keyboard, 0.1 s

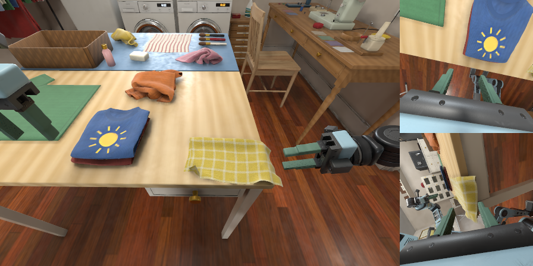R 227 352 225, -95 32 4, 32 95 -2, 54. L -314 223 202, 0 100 0, 100 0 -2, 60. Base. Camera 1171, 0 74 67, 100 0 0

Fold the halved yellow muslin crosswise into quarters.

R> d1 f4 j2
